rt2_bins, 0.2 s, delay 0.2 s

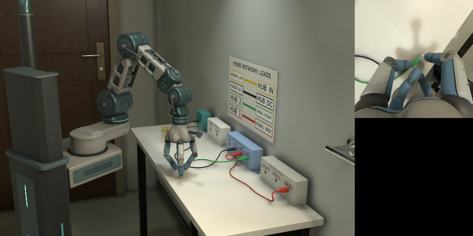R 220 -346 40, -9 -8 -99, -69 73 1, 18, tips 0 -20 158, 47 0 157, 0 16 157, 12 0 137. Base. Camera -942 -1349 666, 72 63 -28, 66 -75 0

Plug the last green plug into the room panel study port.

0 129 127 123 128 128 128 227 128 128 128 128 128 128 128 128 128 128 128 128 128 128 128
